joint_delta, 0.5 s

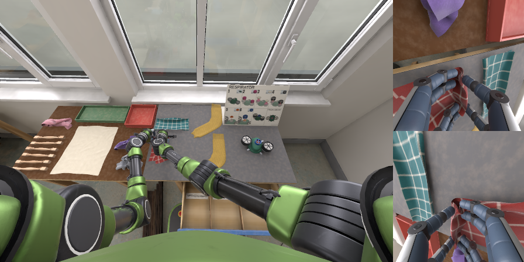R joints -50 35 36 -72 -41 -90, 596 217 788, 40 4 -91, -91 -8 -40, 9, tips 0 -15 144, 12 11 146, -12 11 146. L joints 18 1 85 52 -37 120, 599 304 788, 40 -10 -91, 89 -21 41, 9, tips 0 15 144, 12 -10 146, -12 -12 146. Torso joints 658. Base. Head 0 57. Camera 103 2 1651, 54 0 -84, 0 -100 0

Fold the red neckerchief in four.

R523601315423543596515t500494501i500509500m500509500 L483545456461503539515t500506501i500490500m500491501 B500500500
